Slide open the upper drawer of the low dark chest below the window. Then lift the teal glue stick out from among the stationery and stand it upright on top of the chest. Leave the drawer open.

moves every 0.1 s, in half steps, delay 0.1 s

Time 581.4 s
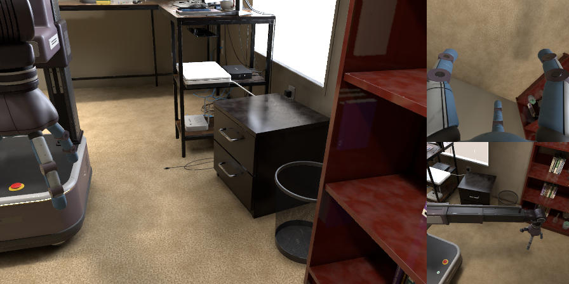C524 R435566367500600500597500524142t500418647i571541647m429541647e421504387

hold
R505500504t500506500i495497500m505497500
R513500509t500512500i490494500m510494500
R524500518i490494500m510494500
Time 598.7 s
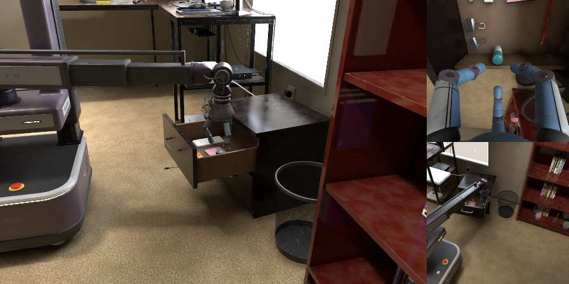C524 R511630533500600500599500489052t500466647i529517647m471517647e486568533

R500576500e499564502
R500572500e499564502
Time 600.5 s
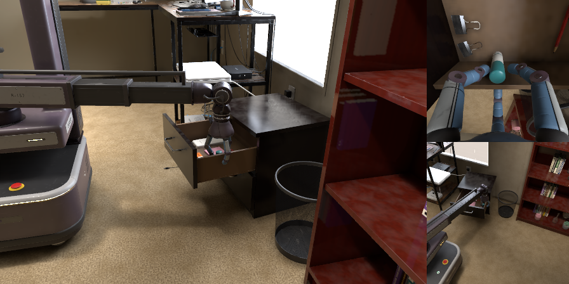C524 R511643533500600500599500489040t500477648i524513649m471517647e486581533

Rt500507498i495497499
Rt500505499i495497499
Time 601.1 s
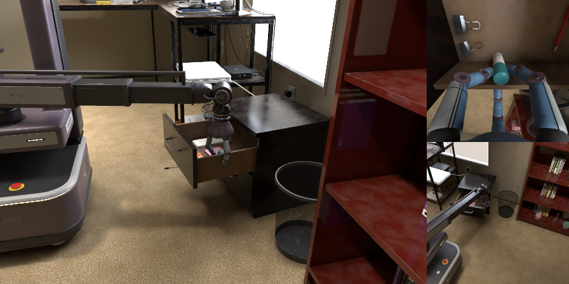C524 R511643533500600500599500489034t500484647i521514649m471517647e486581533

hold
R500494500
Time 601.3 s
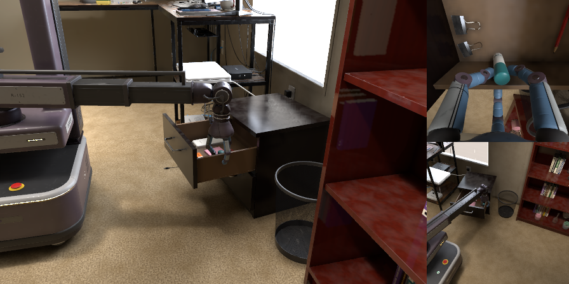C524 R511643533500600500599501489034t500485647i522515649m471517647e486581533

R500484500e500484500
R500468500e500468500
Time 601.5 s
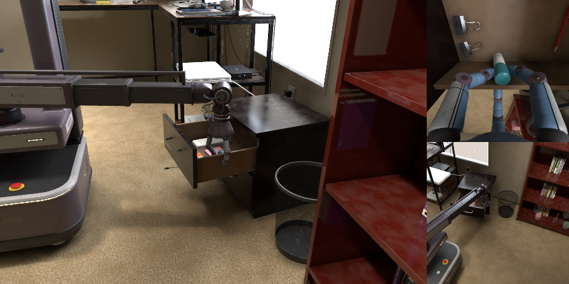C524 R511642533500600500599500489034t500486647i522515649m471517647e486581533

R500452500e500454500
R500438500e500444500
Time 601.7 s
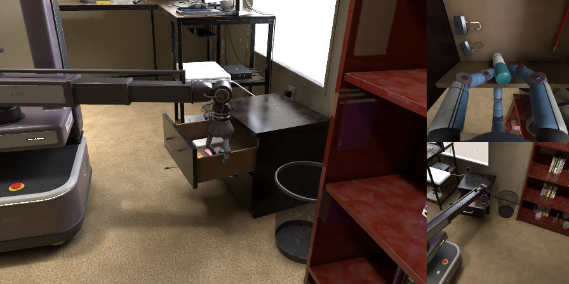C524 R511640533500600500599500489034t500486646i523515649m471517647e486578534

R501424498e500438500
R501422498e500436500
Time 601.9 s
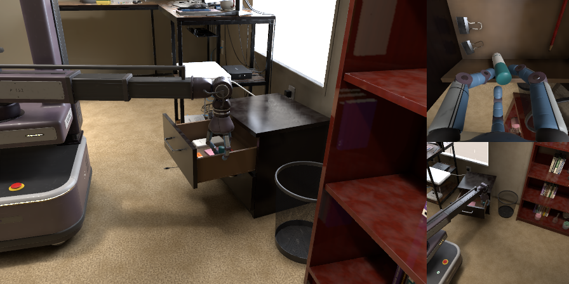C524 R511636533500600500599500489034t500487646i523515650m471517647e486573534

R500420500e498436499
R500422500e497436500
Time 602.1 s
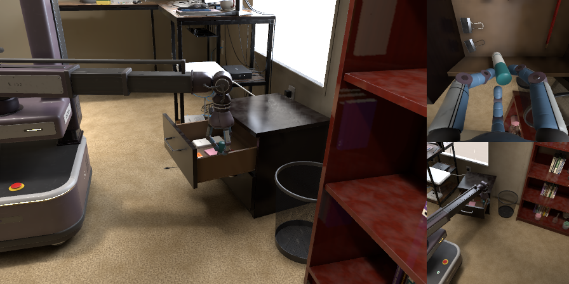C524 R511630533500600500599501489034t500487646i523515650m471517647e486568533

R500420500e497436500
R500422500e497436500
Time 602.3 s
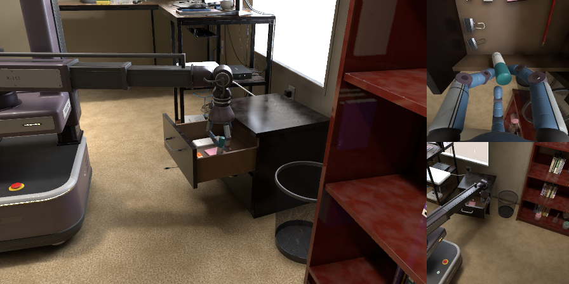C524 R511626533499600500599501489034t500487646i523515650m471517647e486563533

R500422500e497436500
R500422500e497436500
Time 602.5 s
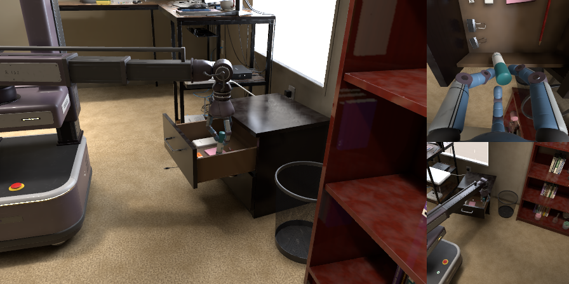C524 R511621533499600500599501489034t500487646i523515650m471517647e486558533

R500422500e497436500
R500422500e497436500
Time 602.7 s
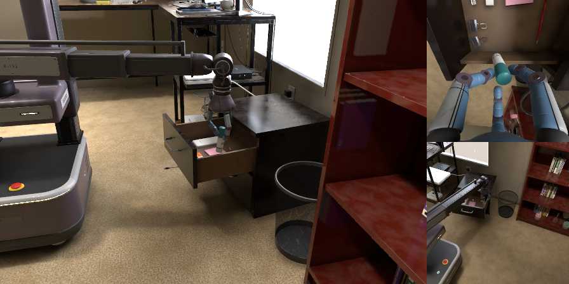C524 R511615533499600500599501489034t500487646i523516650m471517647e486553533

R500422500e497436500
R500422500e497436500
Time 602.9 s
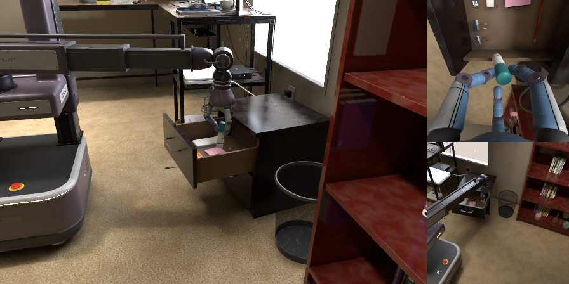C524 R511611533500600500599501489034t500487646i523516650m471517647e486548533

R500424500e497436500
R500430500e497436500
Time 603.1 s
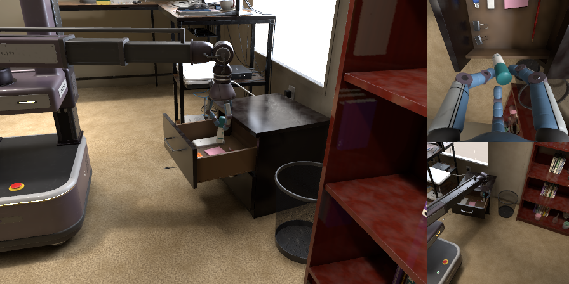C524 R511606533499600500599501489034t500487646i523516650m471517647e486543533

R500442500e497442500
R500458500e497458500
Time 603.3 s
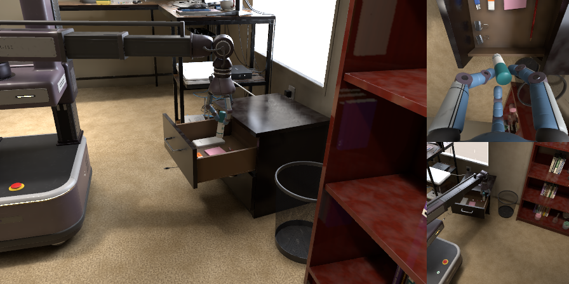C524 R511600533500600500599500489034t500487646i523516650m471517647e486538533

hold
hold
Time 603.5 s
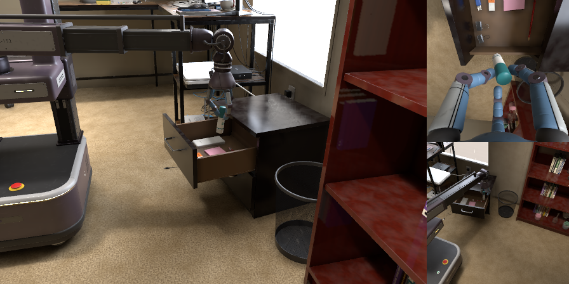C524 R511597533500600500599500489034t500487646i523516650m471517647e486536533

hold
hold
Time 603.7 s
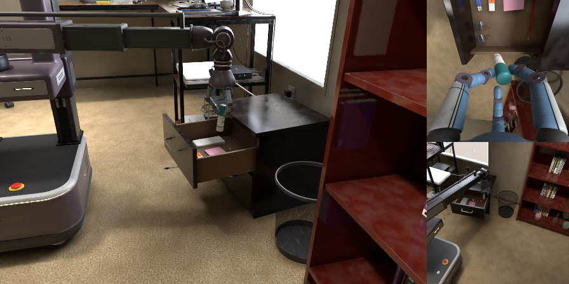C524 R511597533500600500599500489034t500487646i523516650m471517647e486535533

R513500512501500498500
R532500528502500497500
R560500553502500494500
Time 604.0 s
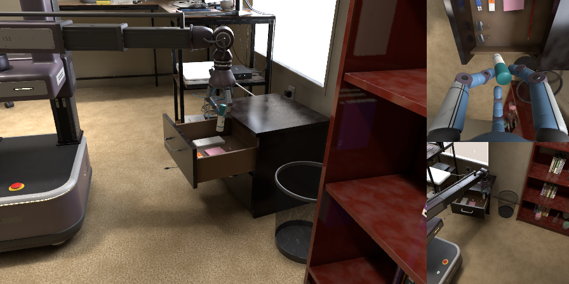C524 R513597535500600501599500489034t500487646i523516650m471517647e488535534

R583500572503500492500
R600500587503500492500
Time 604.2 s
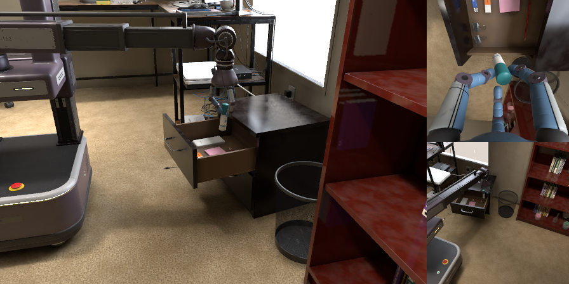C524 R516597538501600501599499489034t500487646i523516650m471517647e492535538

R610498594504500491500
R615498597506500492500
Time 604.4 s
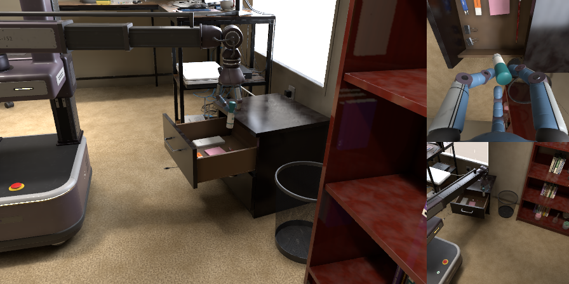C524 R524597544503600502599497489034t500487646i523516650m471517647e499535544

R613498599507500490500
R613498599507500490500
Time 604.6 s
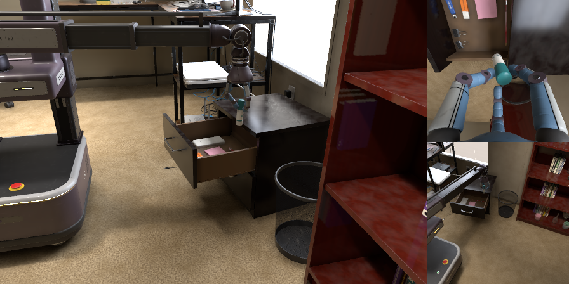C524 R535597553506600503599494489034t500487646i523516650m471517647e507535549

R609498596507500490500
R594498582
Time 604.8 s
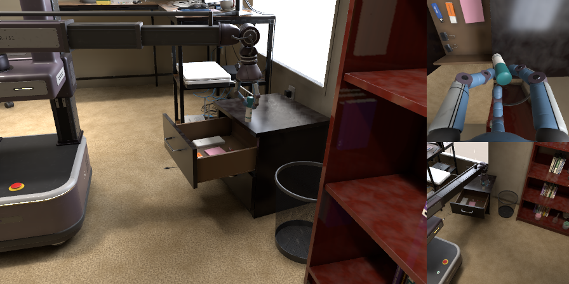C524 R544597561509600505599492489034t500487646i523516650m471517647e514535555

R573498563505500494500
R545498540
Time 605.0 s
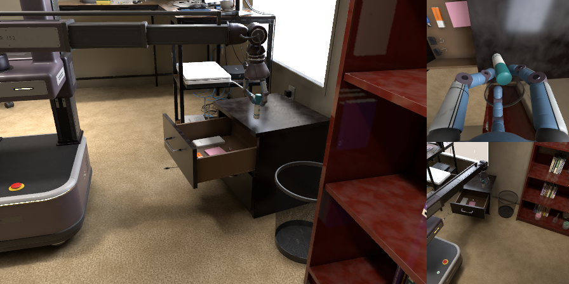C524 R550597565510599506599491489034t500487646i523516650m471517647e520535560

hold
hold
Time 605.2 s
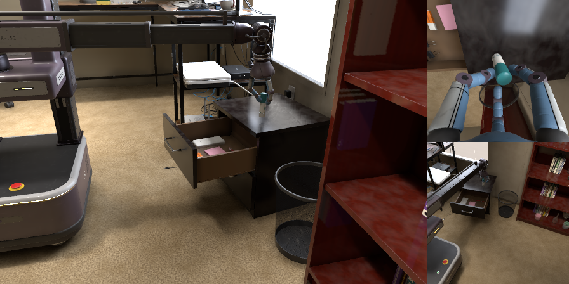C524 R553596569511599507599490489034t500487646i523516650m471517647e522535562

hold
hold
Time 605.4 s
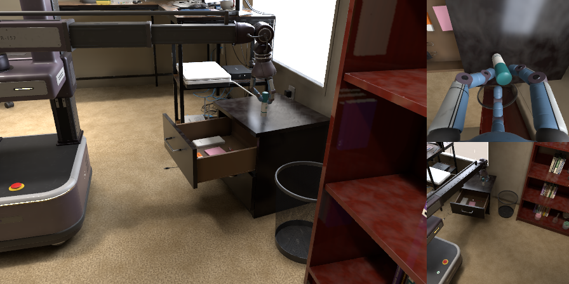C524 R554596569511599507599490489034t500487646i523516650m471517647e522535562

hold
R500500500
R500502500
R500504500
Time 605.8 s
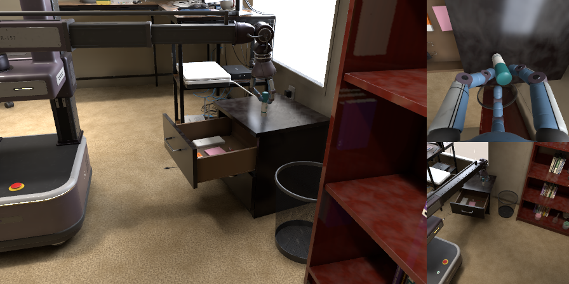C524 R554596569511599507599490489034t500487646i523516650m471517647e522535562

R500508500
R500510500
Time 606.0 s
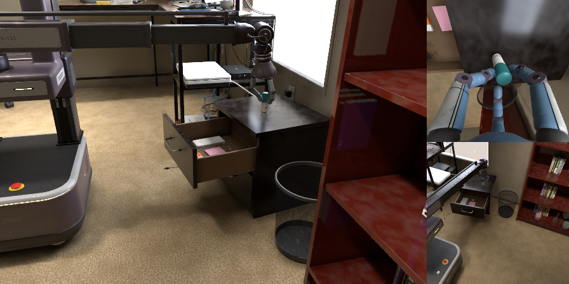C524 R554597569511599507599490489034t500487646i523516650m471517647e522536562

R500510500
R500512500
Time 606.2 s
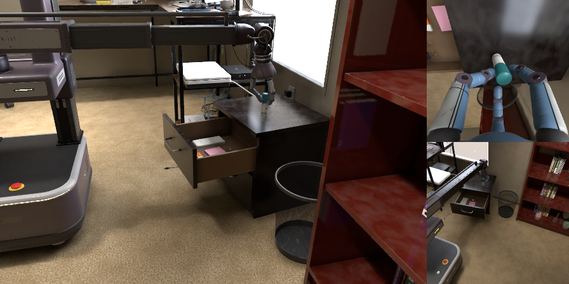C524 R554598569511599507599489489034t500487646i523516650m471517647e522537562

R500512500
R500512500
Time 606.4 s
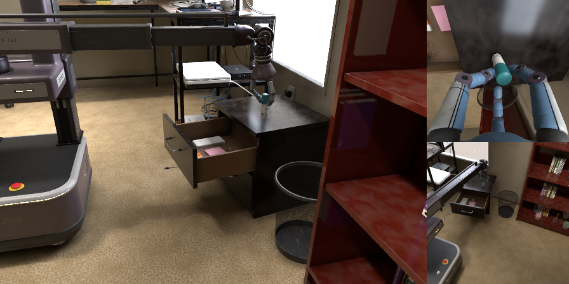C524 R554599569511599507599489489034t500487646i523516650m471517647e522538562

R500512500
R500510500
